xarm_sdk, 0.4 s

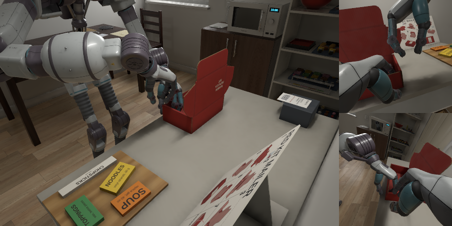R 694 -122 134, -22 2 -98, 27 96 -4, 27, tips 21 34 153, 30 81 154, 6 82 155. L 670 -52 30, 18 -39 -90, -98 -5 -17, 32, tips 21 -32 153, 30 -84 154, 5 -84 154. Base. Camera 1247 -659 565, -57 61 -54, 74 67 -2
right.set_servo_cartesian([694.5, -121.5, 133.9, -177.8, -12.5, 163.6])
right.set_gripper_position(191)
right.move_thumb(20.8, 34.3, 152.9)
right.move_index(29.8, 81.1, 154.4)
right.move_middle(5.9, 81.8, 154.6)
left.set_servo_cartesian([670.3, -52.5, 29.9, -169.3, -23.4, -91.3])
left.set_gripper_position(226)
left.move_thumb(21.3, -32.4, 153.1)
left.move_index(29.6, -84.5, 154.3)
left.move_middle(5.3, -84.5, 154.2)
base.move(0.0, 0.0, 0.0)

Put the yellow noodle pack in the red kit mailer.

right.set_servo_cartesian([716.7, -185.6, 123.1, -178.9, -10.3, 170.5])
right.set_gripper_position(308)
right.move_thumb(21.1, 25.0, 152.9)
right.move_index(29.8, 91.8, 154.4)
right.move_middle(5.8, 91.4, 154.6)
left.set_servo_cartesian([670.3, -26.7, 80.4, -169.3, -23.4, -91.3])
left.move_thumb(21.4, -32.1, 153.1)
left.move_index(29.5, -84.7, 154.6)
left.move_middle(5.3, -84.6, 154.2)
